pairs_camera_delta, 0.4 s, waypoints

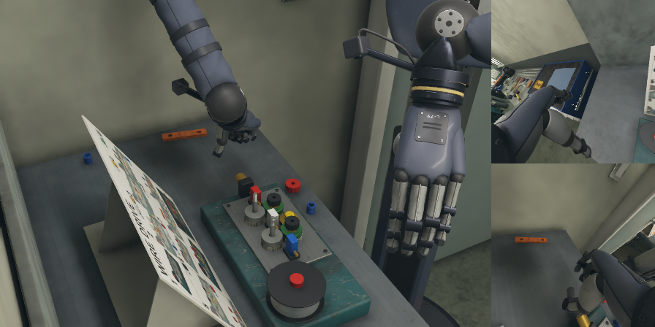R -42 -36 1264, -19 71 68, 42 -57 71, 20, tips 17 23 107, 17 71 108, 7 43 74, -10 40 66, -21 39 59. L 192 59 734, 0 78 62, 26 -60 76, 96, tips 15 12 123, 21 -106 124, 4 -106 125, -13 -107 122, -28 -104 102. Camera 1739, 0 -78 -62

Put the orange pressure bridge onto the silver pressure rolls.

R: position x=-38 y=-32 z=+76 rotation rx=+1.2 ry=-15.6 rz=-6.1 grip=-3 thumb thumb_x=+0 thumb_y=+1 thumb_z=-1 index index_x=+0 index_y=-2 index_z=-1 middle middle_x=+0 middle_y=+0 middle_z=+0 ring ring_x=+0 ring_y=+0 ring_z=+0 little little_x=+0 little_y=+0 little_z=+0 | L: position x=+0 y=+0 z=+0 rotation rx=+0.0 ry=-0.4 rz=-0.3
